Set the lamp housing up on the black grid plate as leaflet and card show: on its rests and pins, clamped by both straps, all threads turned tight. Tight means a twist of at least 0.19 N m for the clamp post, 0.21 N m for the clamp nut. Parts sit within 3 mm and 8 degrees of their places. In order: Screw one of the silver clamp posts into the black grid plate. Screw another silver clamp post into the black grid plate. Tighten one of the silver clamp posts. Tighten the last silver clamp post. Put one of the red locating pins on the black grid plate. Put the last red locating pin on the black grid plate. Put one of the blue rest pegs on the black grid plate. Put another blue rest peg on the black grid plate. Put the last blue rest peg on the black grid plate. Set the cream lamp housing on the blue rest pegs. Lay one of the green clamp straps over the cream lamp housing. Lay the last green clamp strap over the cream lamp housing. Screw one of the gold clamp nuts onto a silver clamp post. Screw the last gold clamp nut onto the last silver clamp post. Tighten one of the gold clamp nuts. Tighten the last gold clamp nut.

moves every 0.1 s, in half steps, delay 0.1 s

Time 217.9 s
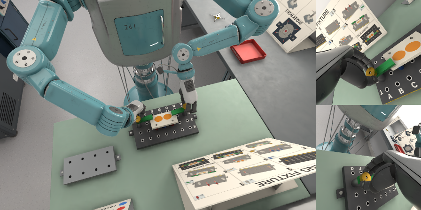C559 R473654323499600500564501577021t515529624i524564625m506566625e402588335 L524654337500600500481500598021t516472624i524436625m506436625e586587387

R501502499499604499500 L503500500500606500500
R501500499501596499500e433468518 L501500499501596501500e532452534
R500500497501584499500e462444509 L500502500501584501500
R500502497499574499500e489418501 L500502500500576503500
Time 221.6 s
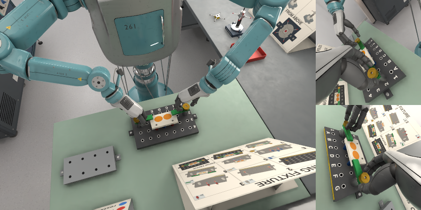C559 R473653324499600500589501455035t515522624i524572626m506572625e386574339 L524653337501600500592499539035t515478624i524428626m507428626e592576393

R501498499501452499500 L499500501500454503500
R501498496500460500500 L500500503500458500500
R500500497500460500500e501514499 L499500501501458501500
R501500499500454500500e479558503 L497500500501454501500
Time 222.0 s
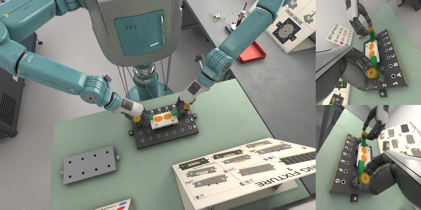C559 R474653323499600500599501488035t515522624i524572626m506572625e390567338 L524653337500600500574500568035t515478624i524428626m507428626e591570393

R499500501500440500500e485586502 L500500500500440500500
R499500501500428500500e503582500 L501500499499428499500
R499500501501416499500 L503498497499416499500
R500502500501404499500 L500500497499404501500e473542470
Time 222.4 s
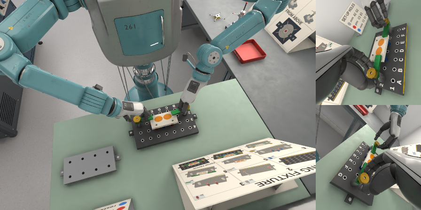C559 R473653323499600500594501533035t515522624i524572626m506572625e391583337 L524653337501600501536499593035t516478624i524428626m507428626e592580393

R501502499500398500500 L499502499499398501500
R501504499500396500500e597512482 L499504499499396499500
R500504500499394501500 L500504500501394499500
R500504500497394500500 L500504500501394499500e423538445
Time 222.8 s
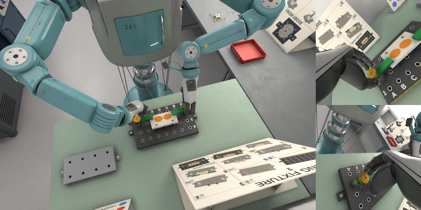C559 R474653323501600501548499588035t515522624i524572626m506572625e410587334 L524653337499600500464500593035t516478624i524428626m507428626e581588383

R500504500499418501500 L499504501501418499500
R499502499497458503500 L497502503500460497500
hold
hold
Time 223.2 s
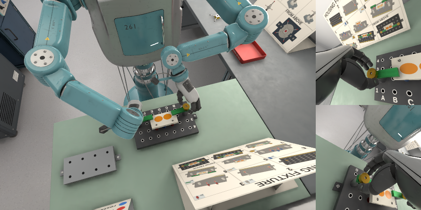C559 R474654323500600501502499600035t515522624i524572626m506572625e420587334 L524654337500600500425500567035t516478624i524428626m507428626e573592378

hold
R501502499t500505500i500494500m500495500 Lt500494500i500506500m500506500
R500502500500502500500 L500502500
R500502500500504500500t500505500i500494500m500495500 L500504500500502500500i500506500m500506500
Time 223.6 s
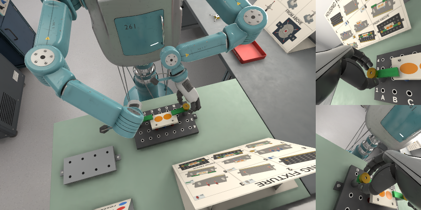C559 R474654323500600500502500600030t515524624i524569626m506569625e420587334 L524654337500600500426500567030t516476624i524431626m507431626e573592378

R500502500500504500500t500504500i500494500m500495500 L500504500500504500500t500495500i500506500m500506500
R500502500500504500500t500499500i500494500m500495500 L500502500500504500500t500501500i500504500m500501500
Rt501505499i499497499m500497499 L500502500501504501500t500490497i499505498m499505497
R500502500500504500500t502517495i499493497m500493497 L500502500501504501500t501478493i498510496m499510495
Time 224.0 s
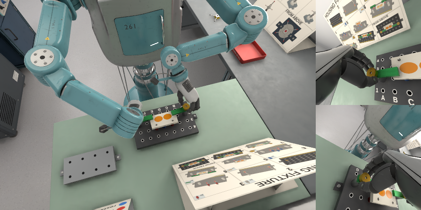C559 R474654323500600500505500600024t515525625i524564626m506565626e419587334 L524654337500600500427500568025t516474625i524435626m507434626e574592378

R500502497500510500500t503528490i498488495m499489494 L500502500500510500500t503470489i498514495m499514494
R501502499500546500500t503530489i498486495m499487494e460496499 L500500500500546500500
R500500500500584500500t502526491i498487496m499488495 L500500500500584500500t502472489e560464538
R500500500500604500500t503527491i498486496m500487495 L500500500500604500500
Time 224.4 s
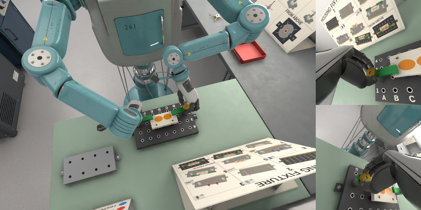C559 R473654323500600500528500596020t515529624i524563625m506565625e411587334 L524654337500600500445500583020t516471624i524436625m506435625e580589382

R501500499500610500500t503528489i497486495m500486494 L500500500500608500500e567462557
R501500499499610499500 L501500499500610500500
R500500497499606499500e418470520 L500502500501606501500e542454543
R500500497500588497500e447456514 L500500500500588503500
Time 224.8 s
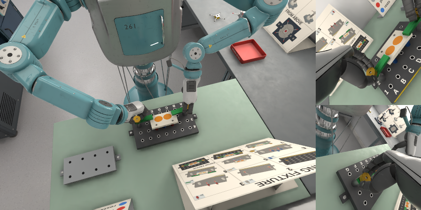C559 R473654324499600500588501548020t515529624i524563625m507565625e391584337 L524654337501600500520499598020t516471624i524436625m506435625e592580393

R500500497500570497500 L500500500500570503500
R500500497500562500500 L500502500501562501500
R500500497500556500500 L497502500501556501500
R500500497500548500500 L499500499500548500500
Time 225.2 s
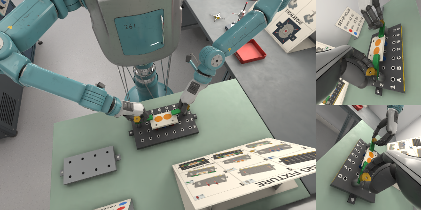C559 R474654324499600500600501498020t515529624i524563625m507565625e387575339 L524654337500600501566500575020t516470624i524436625m506435625e591569392

R500500497500544500500e489504503 L500500497499542499500e485480487
R500500497500542500500 L500500497499540499500
R500500497500542500500t505527491i498487496 L499500499500542500500e515556510
R500500497500546500500t505520494i499491497m498490496 L499500499500546500500e512572511
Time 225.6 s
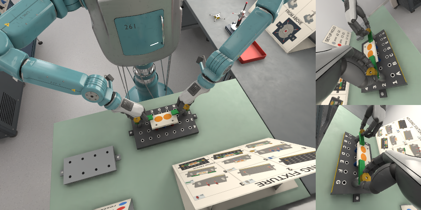C559 R474654324500600501594500467020t514529624i524563625m507565625e385577340 L524654337500600500586500552020t518471624i524436625m506436625e590571391

R499502499500566500500 L499500499501566499500t498473489i498514495e499586501
R500502497500586500500t505525491i498489496m499488495 L500500500501586499500
R498502496500600500500t506527490i497488496m499486494 L500500500501600501500
R498500496499608501500t507528490i497487496m499485494e565542481 L500500500501608501500
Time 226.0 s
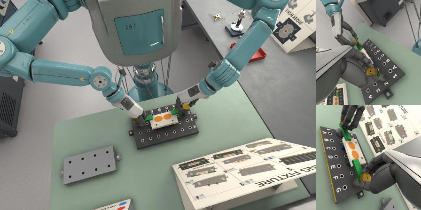C559 R474654324500600501566501425020t512529624i525562625m507565625e388587339 L524654337501600500600499503019t519470624i524436625m506436625e586586388

R498500496499612501500 L500500500500610500500t495474490
R496500496499610501500t509528489e591536485 L499500501500608500500e416506438
R494500497499576501500 L499500501501574499500
R493500499499534501500t513529489i497491496m500484493 L500500500500532497500t490474490i498515495
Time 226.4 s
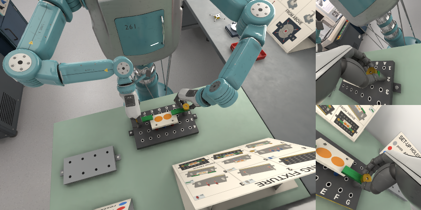C559 R475654323501600500497500400018t508529623i524560625m506566625e404594336 L524654337499600500575501434018t524469623i524436625m505438624e572588376

hold
Rt516528489i497490496 Lt487475490m501510496
Rt514524492i497491497m499485494 L500500500500502500500t488478492i498513496m500508497
Rt506510498i499496499m499494498 Lt494491498i499506499m500504499
Rt499500500i499500500m499500500 L500498500t500501500i500499500m500500499
